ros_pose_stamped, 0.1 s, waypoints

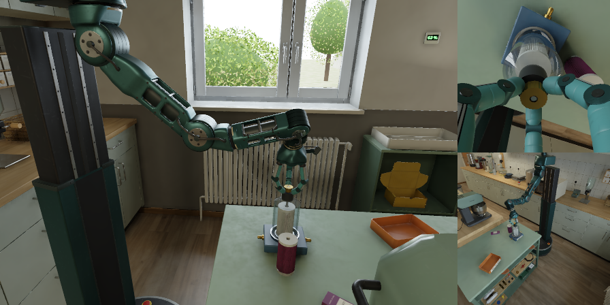R 557 210 217, -1 -1 -100, 19 -98 1, 23, tips 0 -20 151, 18 10 152, -17 10 152. Base. Camera 680 -601 640, -35 87 -35, 93 38 0
pose: {position: {x: 0.5568, y: 0.2101, z: 0.2169}, orientation: {x: 0.995, y: 0.098, z: -0.005, w: 0.003}}
gripper: {position: 0.0231}
thumb: {thumb_x: 0.0000, thumb_y: -0.0199, thumb_z: 0.1514}
index: {index_x: 0.0175, index_y: 0.0101, index_z: 0.1516}
middle: {middle_x: -0.0169, middle_y: 0.0097, middle_z: 0.1518}
base: {forward: 0.0000, left: 0.0000, turn_left: 0.000}

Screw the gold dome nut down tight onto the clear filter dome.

pose: {position: {x: 0.5559, y: 0.2100, z: 0.2152}, orientation: {x: 0.984, y: -0.180, z: -0.002, w: 0.001}}
gripper: {position: 0.0077}
thumb: {thumb_x: 0.0000, thumb_y: -0.0114, thumb_z: 0.1480}
index: {index_x: 0.0060, index_y: 0.0036, index_z: 0.1462}
middle: {middle_x: -0.0049, middle_y: 0.0023, middle_z: 0.1453}
base: {forward: 0.0001, left: 0.0000, turn_left: 0.000}
